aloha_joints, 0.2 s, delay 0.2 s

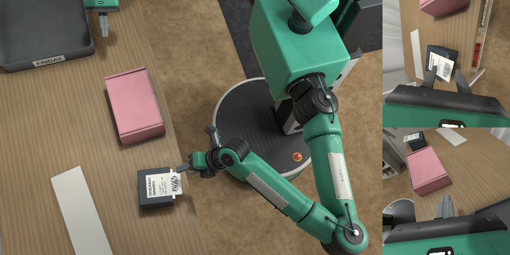R joints 84 55 -69 87 -59 71 -47, 670 -246 164, 18 74 -65, 97 -23 0, 0. L joints 107 80 -94 135 -108 67 -39, 515 317 132, 64 -15 -75, -75 10 -66, 44. Torso joints 457. Base. Camera 589 653 1310, -10 -37 -92, -97 26 0
[1.875, 1.394, -1.649, 2.361, -1.889, 1.169, -0.675, 0.40, 1.465, 0.959, -1.196, 1.522, -1.036, 1.232, -0.821, 0.00, 0.457, 0.000, 0.000, 0.000]

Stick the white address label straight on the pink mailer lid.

[1.864, 1.464, -1.641, 2.364, -1.912, 1.163, -0.749, 0.40, 1.465, 0.958, -1.197, 1.521, -1.037, 1.233, -0.821, 0.00, 0.457, 0.000, 0.000, 0.000]
